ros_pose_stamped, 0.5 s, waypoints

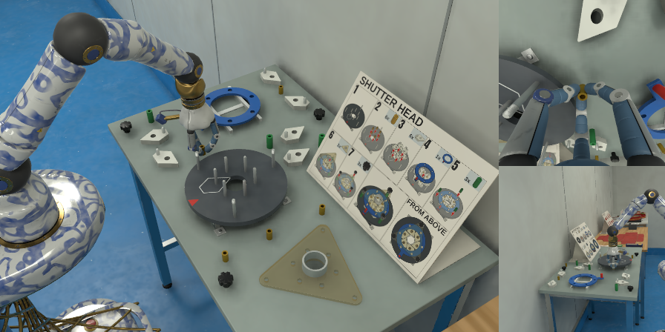R 522 65 53, 2 -4 -100, 76 65 -1, 9, tips 0 -12 146, 12 7 146, -11 6 146. Base. Camera 178 -960 994, 31 66 -69, 89 -46 -4
pose: {position: {x: 0.5221, y: 0.0650, z: 0.0528}, orientation: {x: 0.421, y: 0.907, z: -0.015, w: 0.019}}
gripper: {position: 0.0090}
thumb: {thumb_x: 0.0000, thumb_y: -0.0118, thumb_z: 0.1460}
index: {index_x: 0.0116, index_y: 0.0067, index_z: 0.1462}
middle: {middle_x: -0.0111, middle_y: 0.0055, middle_z: 0.1458}
base: {forward: 0.0000, left: 0.0000, turn_left: 0.000}

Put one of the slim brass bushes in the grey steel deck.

pose: {position: {x: 0.5654, y: -0.0251, z: 0.1428}, orientation: {x: 0.421, y: 0.907, z: -0.018, w: 0.019}}
gripper: {position: 0.0000}
thumb: {thumb_x: 0.0000, thumb_y: -0.0037, thumb_z: 0.1421}
index: {index_x: 0.0005, index_y: 0.0002, index_z: 0.1401}
middle: {middle_x: -0.0011, middle_y: 0.0007, middle_z: 0.1408}
